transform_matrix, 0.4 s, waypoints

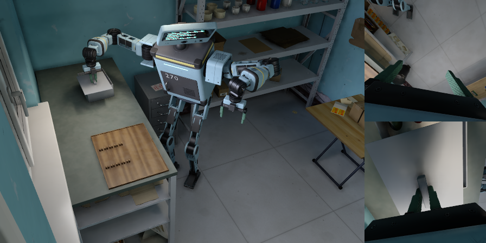R 293 -557 146, 0 -1 -100, -79 61 -1, 18. L 378 456 263, 0 0 -100, 0 100 0, 110. Base. Camera 1763 779 1376, -70 -32 -64, -43 90 3
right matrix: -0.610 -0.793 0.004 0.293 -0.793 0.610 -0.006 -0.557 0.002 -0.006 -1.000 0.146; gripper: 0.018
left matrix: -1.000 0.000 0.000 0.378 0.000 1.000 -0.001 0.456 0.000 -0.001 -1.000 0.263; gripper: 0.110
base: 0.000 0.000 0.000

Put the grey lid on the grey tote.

right matrix: -0.597 -0.802 -0.002 0.228 -0.802 0.597 -0.007 -0.605 0.007 -0.003 -1.000 0.144; gripper: 0.000
left matrix: -1.000 0.000 -0.001 0.378 0.000 1.000 0.000 0.456 0.001 0.000 -1.000 0.262
